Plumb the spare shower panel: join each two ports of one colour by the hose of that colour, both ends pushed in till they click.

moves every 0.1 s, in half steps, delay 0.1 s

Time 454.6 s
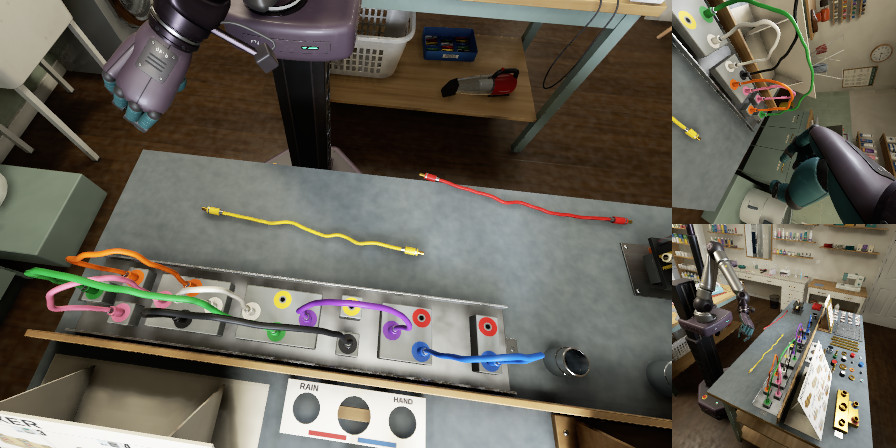C566 R431591335439575525469506405015t515525625i515568626m506543574r490541566l478539559e507497410

R517470498496486516500e551524530
R515472499497488514500e539520527
R510478500498492510500e530516521
R506484501499494506500e521512515
R502490500e512508509
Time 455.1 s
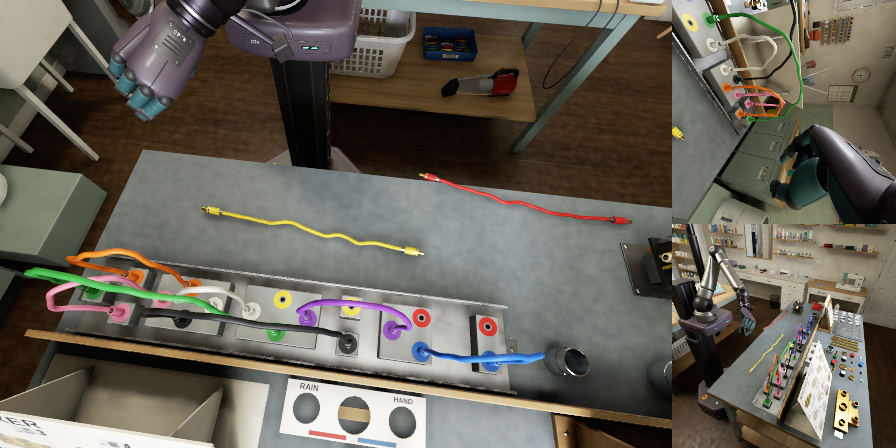C566 R434584334428568517478501403015t515525625i515568626m506543574r490541566l478539559e517502416

Re507504506
hold
hold
hold
R498526500t500504499i500496499
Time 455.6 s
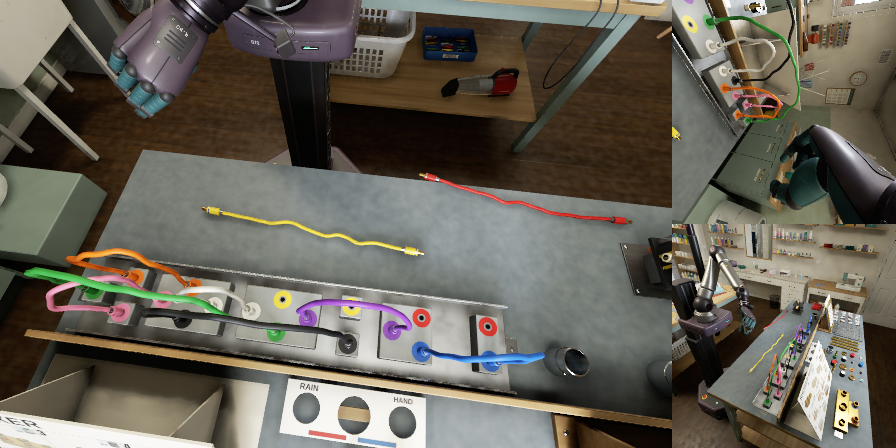C566 R435583334427567516479501402015t515525625i515568626m506543574r490541566l478539559e519503417

R498558498t501513497i501487497m500500498r500500498l501500499
R497598493498500502500t500506499i500493499m500500499r500500499l501500500
R496628489t501514496i502487496m500500497r500500497l500500498
R494650488t499494502i499506502m500500501r500500501l500500501
R495660487
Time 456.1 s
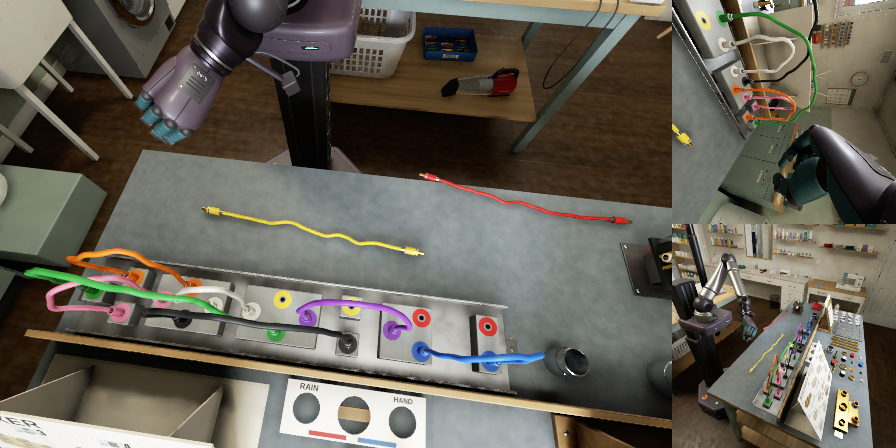C566 R435600332427566515479499402000t516537622i517556623m506543572r490541564l479539558e529514406

R494664488
R494664488m500500501
R494658490
R495644493
R497616497500502498500
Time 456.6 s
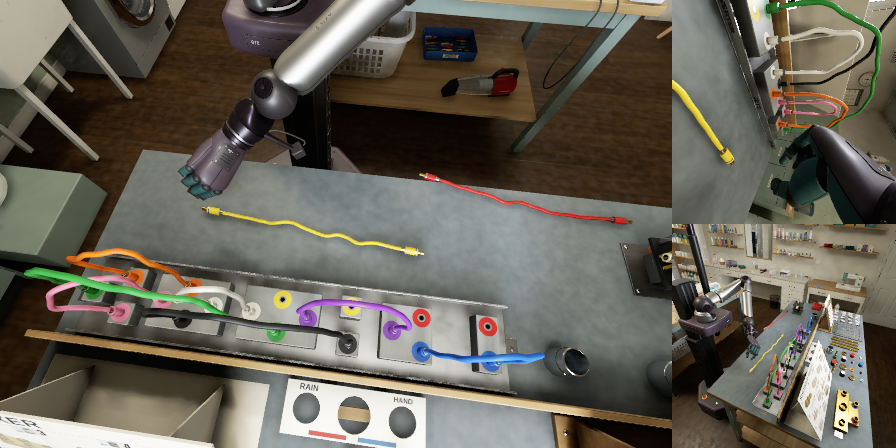C566 R434635329427566516479499402011t515528625i515565626m506544574r490541566l479539560e542551385

R496586499
R498550502
hold
hold
hold
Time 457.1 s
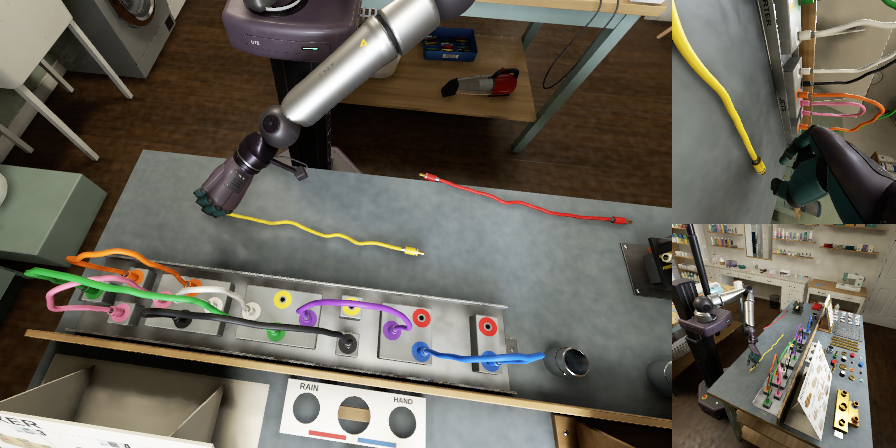C566 R434650328427567516478500402011t515528625i515565626m506544574r490541566l479539560e543569381

hold
hold
hold
R500496500
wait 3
R495512503497498503500
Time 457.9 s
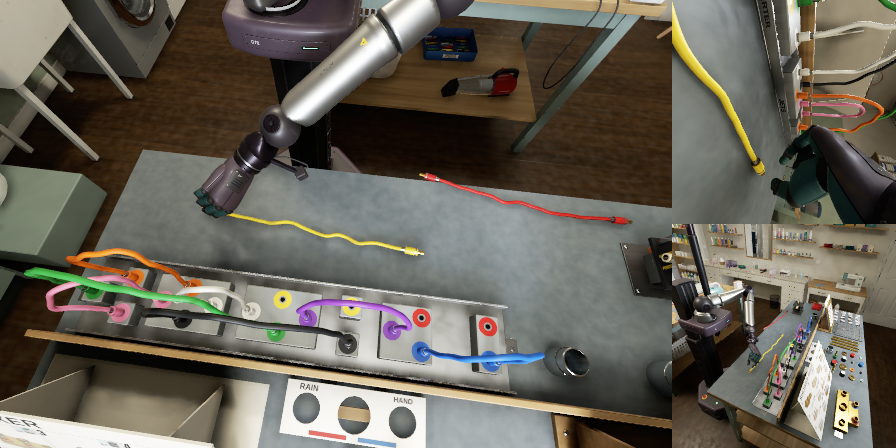C566 R434650328427567516478500402011t515528625i515565626m506544574r490541566l479539560e543568381

R493526503494498509500
R493542503491496512500
R496548501491498512500
R495544503494498509500
R498534502
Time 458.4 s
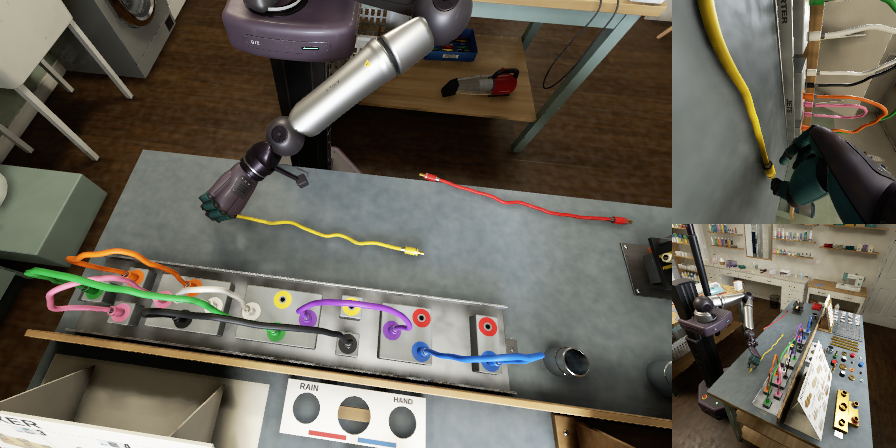C566 R433657328423562512480494402011t515528625i515565626m506544574r490541566l479539560e546584387

R497520503
hold
hold
hold
Rt501507500i501494500
hold
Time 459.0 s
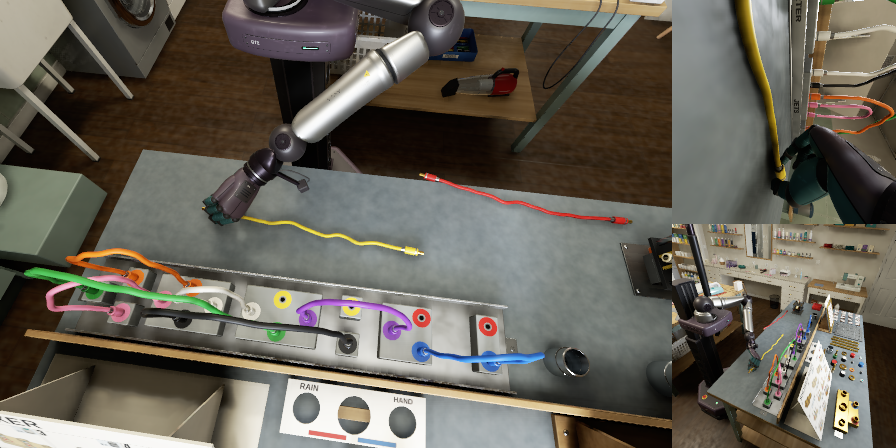C566 R433660328422561511480493402011t514528625i515565626m506544574r490541566l479539560e546591389

Rt501507500i501493500
Rt500502499
Rt501512496i501487495m500500499r500500499l500500499
Rt503524491i504476490m500500497r500500497l500500497
Rt503525490i504477489l501500497
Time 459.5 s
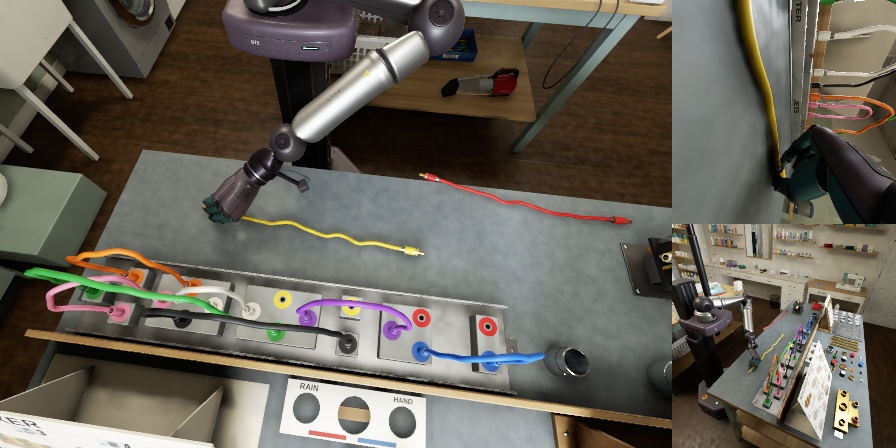C566 R433660328422561511480493402003t515533625i516559626m506544574r490541566l479539559e546591389

Rt502516495i503486495m500500497r500500497
Rt502514495m500500497r500500497l501501497
Rt503515495i500484494m500500497
Rt503514496i500486495m500500497r500500497
Rm500500497r500500497l500500498
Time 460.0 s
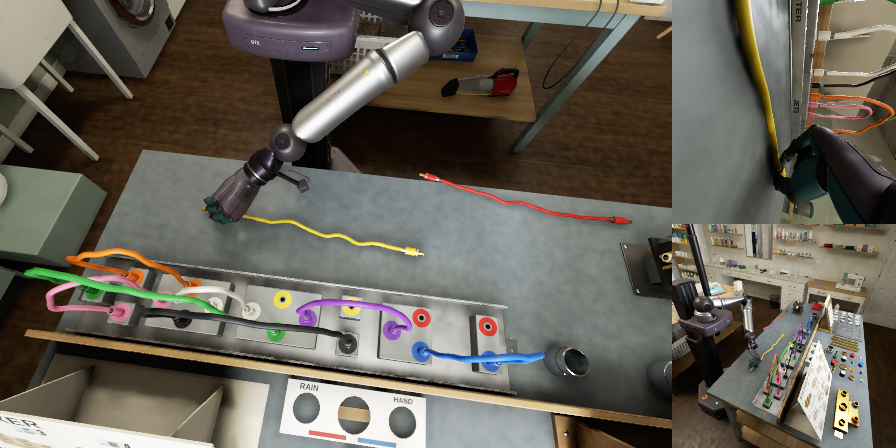C566 R433660328422561511480493402002t514534624i517559626m506544569r491541561l479540555e546591389

Rm500500497l500500498
Rm500500497r499501497l500500498
hold
Rt503515495m500500497l500501499
hold
Rm500501498r500501499l500501499
R500488502497498497500t503517494i503484494l500501499
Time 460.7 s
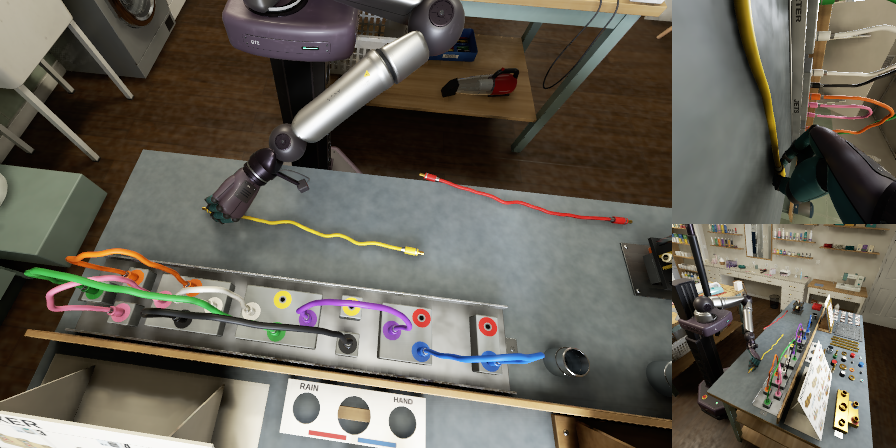C566 R433660328422561511480493402003t514534624i516559626m507544563r490541557l479541552e546591389

R500466502495496495500i503483493r500501499
R503444497489490485500r500501499e505462497
R509432488481482475500e503448488
R517436479475478466500t503518494e497446479
R523448472472476461500e489454469
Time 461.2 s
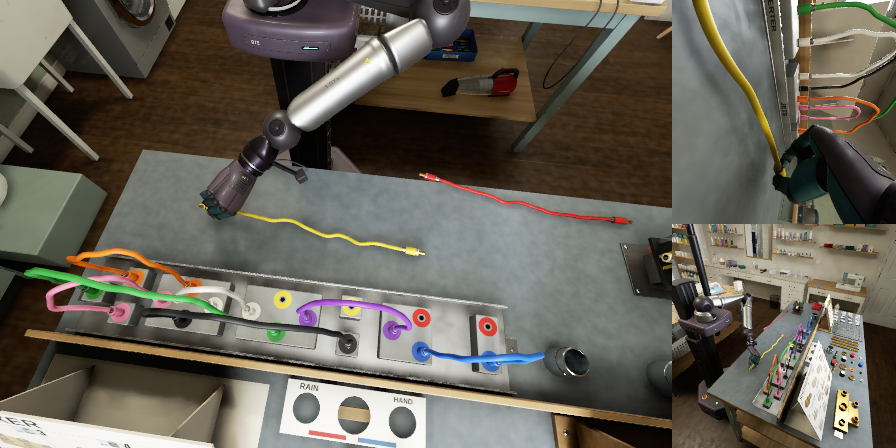C566 R434653327426568504485489402003t514534624i516559625m507545563r490543556l478542551e547585389

R526462467473476459500
R527472463471478456500t503519493i503481493
R525480461473482455500t504523491i504478491
R525484463474486451500t504522492i504479492
R523486462477490450500t503518494i503483493e454456434
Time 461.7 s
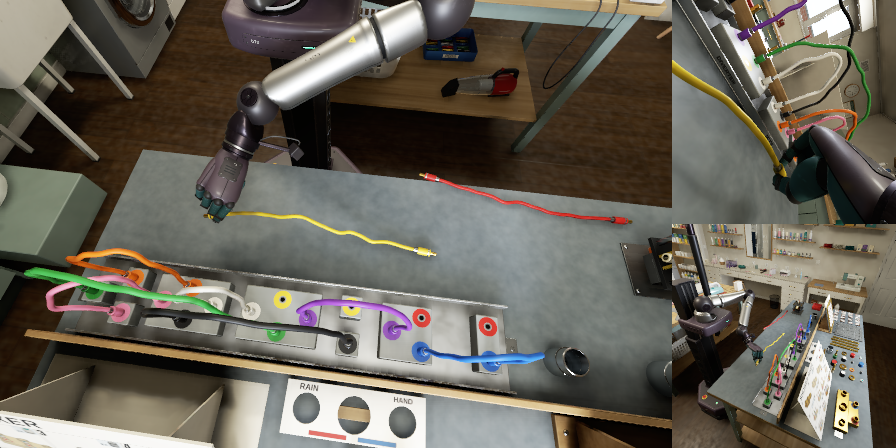C566 R441645318452585478495472404003t514534624i516559626m507545563r490543556l478542551e542576379

R523488464477494448500t504521492i503479491
R523488464479500448500t504517494i500483493
R525488463482506447500
R525488463485512447500t505516495i498482493e453440463
R525490463487514448500t506517494i502483493
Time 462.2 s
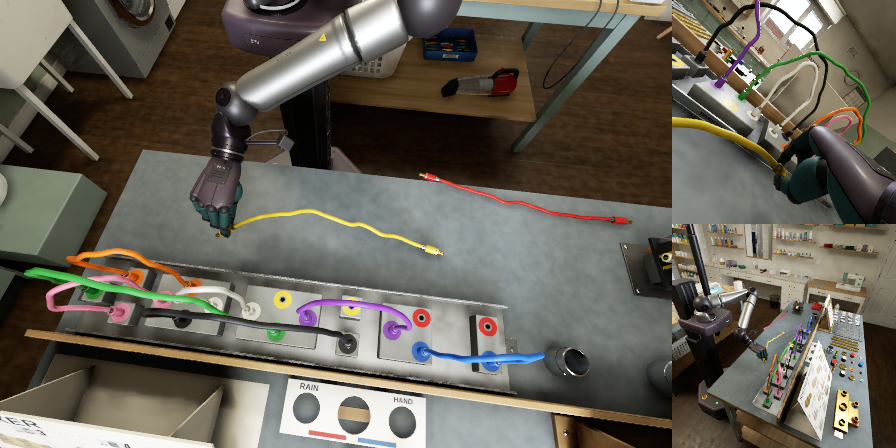C566 R448643309487591462484460410002t513534624i517559626m507545563r490543556l478542551e531565366

R525490463489516448500
R523490462489518448500
R525490463492520447500e454444479
R525490461494520447500e457448484
R528492459496520448500
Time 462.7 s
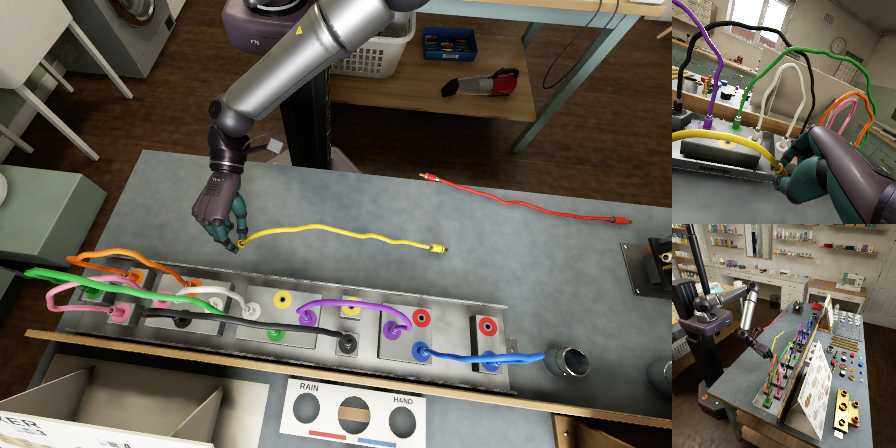C566 R455641300517587454458464417003t515534624i516559625m507545563r490543556l478542551e522552360

R530492458496520448500
R533492454498522448500
R537494453500522449500
R543496446503520451500e466464496
R551498440504518458500t505520493i503482493e474474498
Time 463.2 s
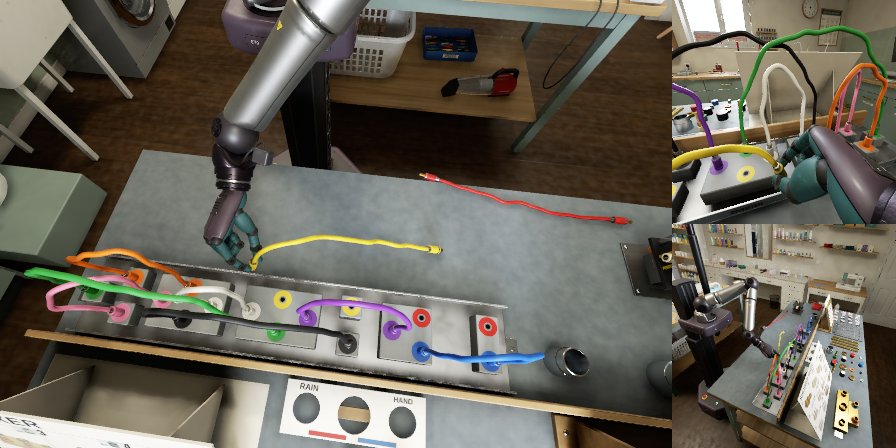C566 R463639290541574447435484426003t514534624i516559625m507545563r490543556l478542551e512541357

R553502440503514470500
R547508447502508482500
R533512464t505518494i503484494
R519508482
R505502495
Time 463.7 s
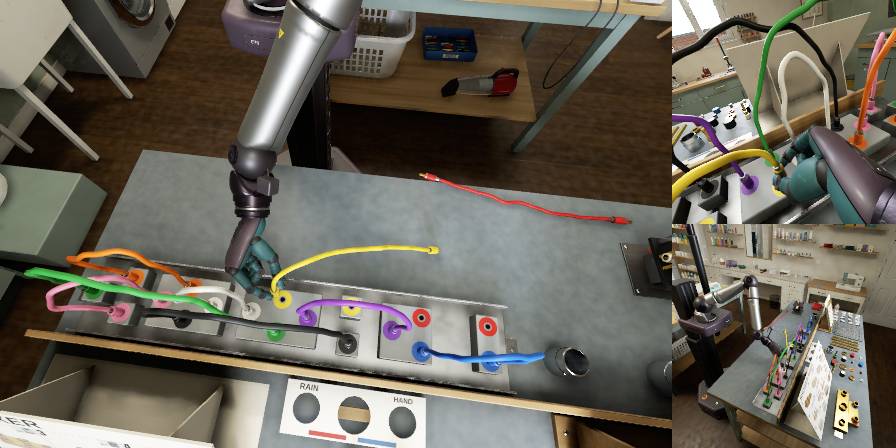C566 R474640278551566445427500432003t515534624i516559625m507545563r490543556l478542551e509539357

hold
hold
hold
hold
R499502504
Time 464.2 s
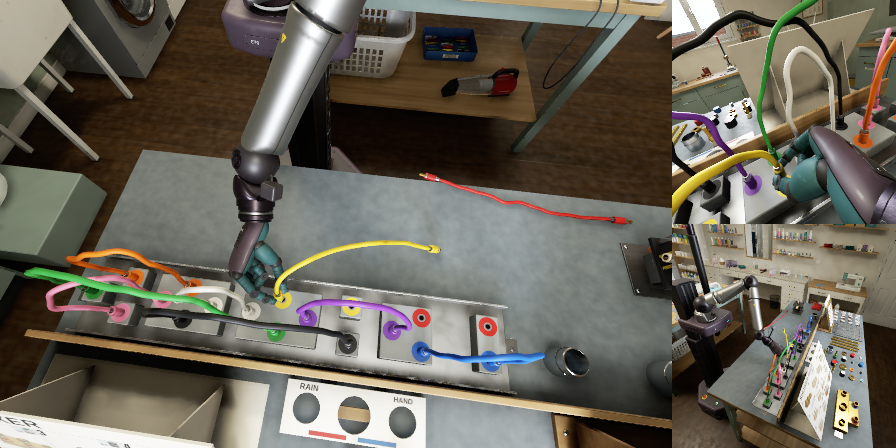C566 R475641277551566445427500432003t515534624i516559625m507545563r490543556l478542551e509539357

R499506504
R501510506
R501512504
R501512504
R499512504
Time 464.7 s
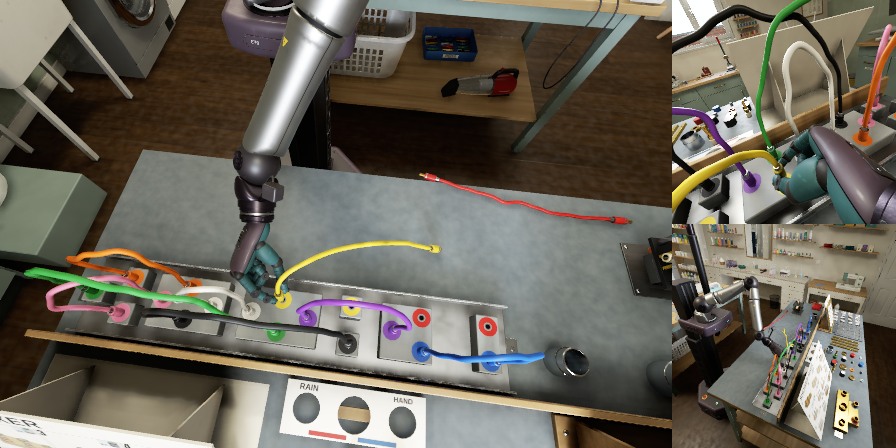C566 R475643277551566445427500432003t515534624i516559625m507545563r490543556l478542551e510540357

R499510504
R498508502
R498506502t505520493i502482493
R498506502t505518494i502484494
hold
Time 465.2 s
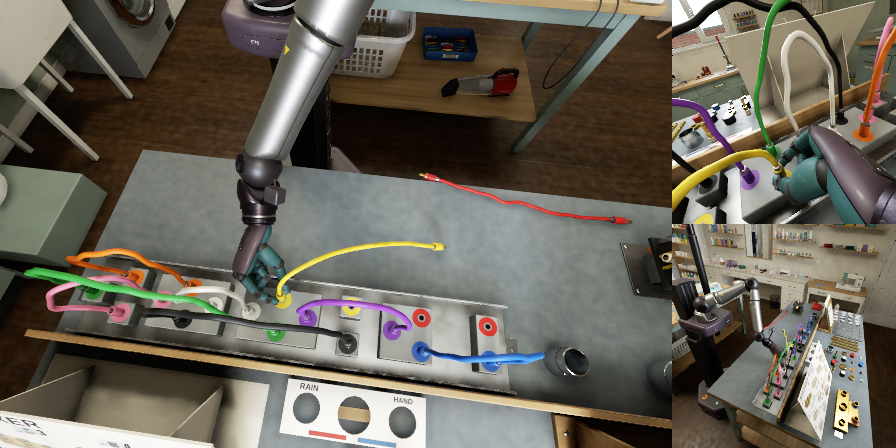C566 R475645277551566445427500432003t515534624i516559625m507545563r490543556l478542551e510542356

hold
Rt504520493i503483494
Rt505524491i504479492
Rt505527489i505476489
Rt505531486i504472486
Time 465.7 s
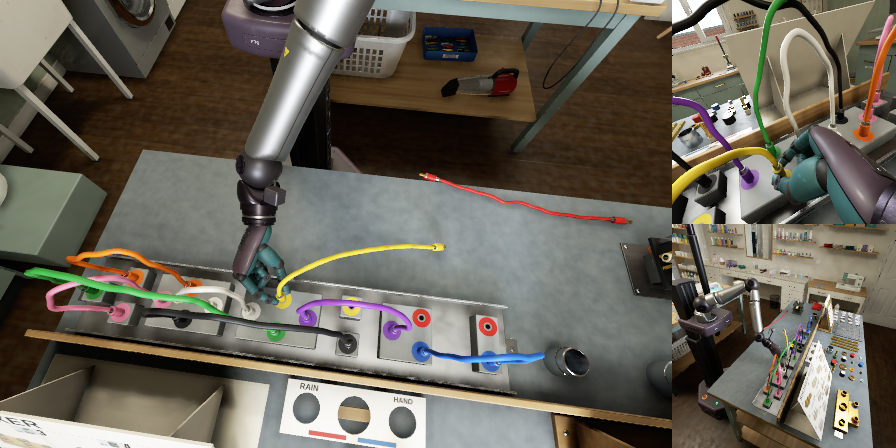C566 R475645277551566445427500432003t516534624i518559626m507545563r490543556l478542551e510543355

Rt504527489i501475488
Rt505531486i505473487
Rt506534483i507470484
Rt506538480i507466481
R499504504e506512499
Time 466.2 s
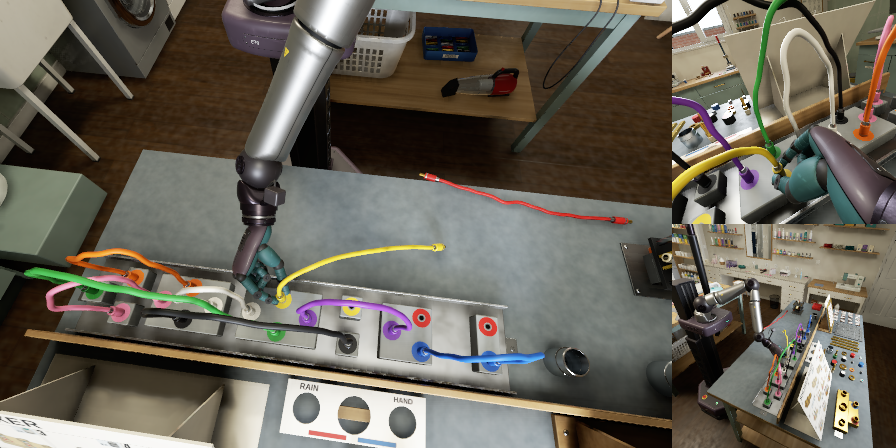C566 R475645277551566445427500432002t516534624i516558625m507545563r490543556l478542551e510543355

R497506503
R499512504i507465480
R499514504
R501518504
R501518506
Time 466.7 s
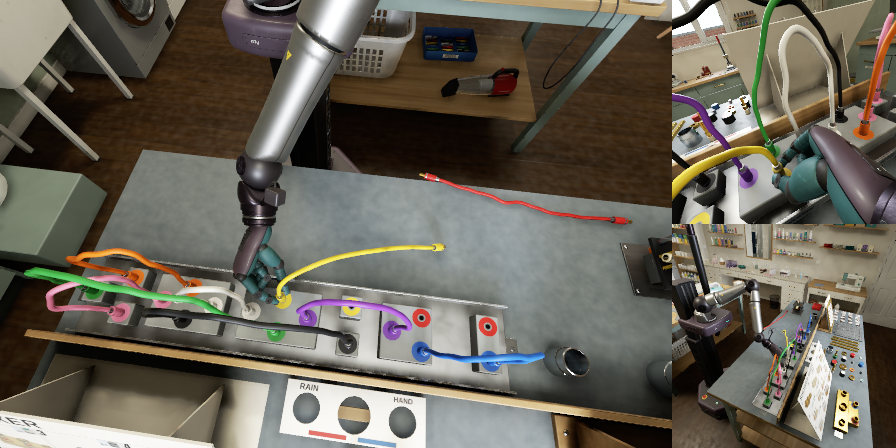C566 R475647277551565444427500432002t516535624i516558625m507545563r490543556l478542551e511545355

R501522506
R501526506
R503528507502500500500
R503530505t502536481
R503524507
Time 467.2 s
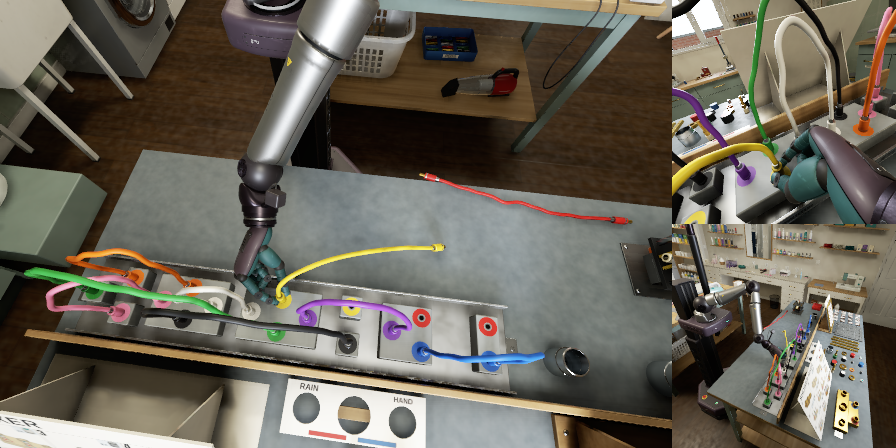C566 R475649278551565444427499432002t519535624i517558625m507545563r490543556l478542551e511547354

hold
R503522505
hold
hold
R501510504
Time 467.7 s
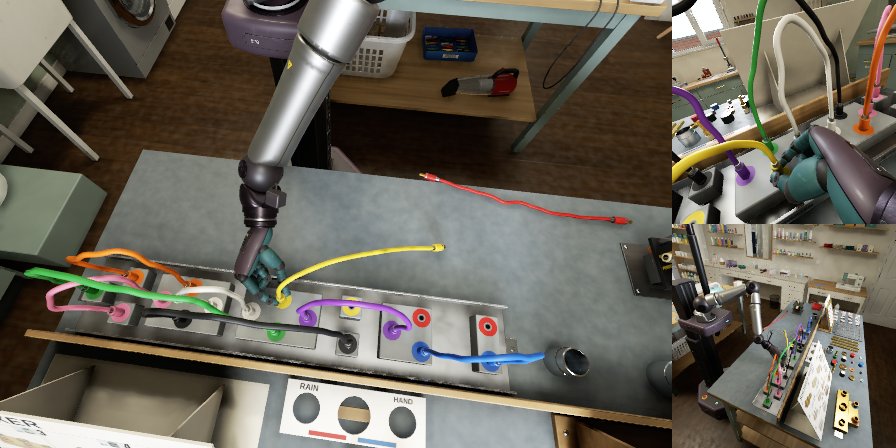C566 R475649278551564443427499432001t520535624i517558625m507545563r490543556l478542551e511548354

R500500502t500528487i505472486
R498494502t500510497i501490497
R498490502t500499500i500501500
Rt501497500i500503500
R495492505t501496500i500505500
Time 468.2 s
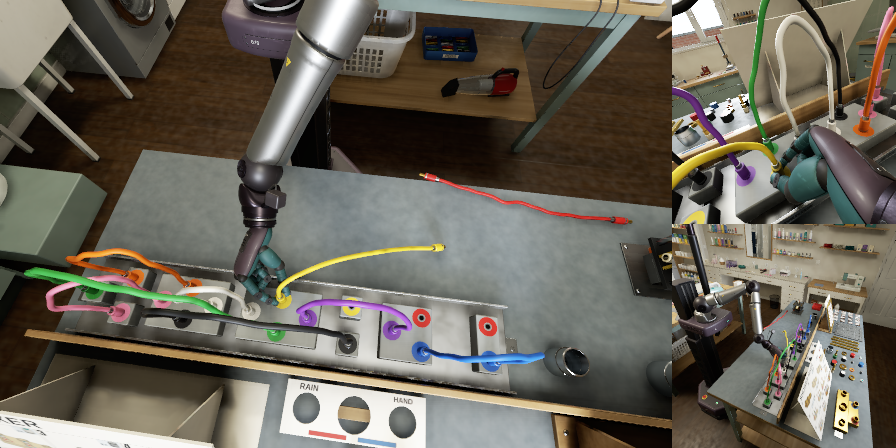C566 R475649278551566444427500432004t519534624i516560626m507545563r490543556l478542551e510546355

R481488520t499491500i500509500m500499505r500500503l500498504e500494502
R467484538500502500500t497493500i499507500m500499504r500499504l500499503
R462482551507516506500i499504500m500499509r500498507l501498506
R467482556514530509500t497499500r500499504l500500503
R478484552521544515500m500500506r500501504l500500503
